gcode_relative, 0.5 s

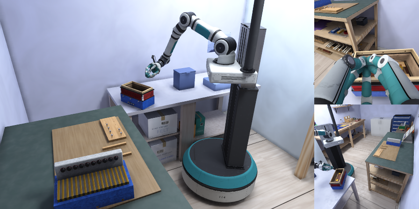R 610 -134 896, 48 83 -29, 30 -47 -83, 4, tips 0 -9 146, 9 -3 146, 5 9 147, -6 8 148, -10 -2 147. Base. Camera 327 1622 1510, 11 -89 -44, -99 -12 -1

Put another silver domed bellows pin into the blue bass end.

G91 G1 X-0.6 Y-0.3 Z0.3 A0.0 B0.0 C0.0 S0.0
M100 (base) -52.2 -31.4 0.0
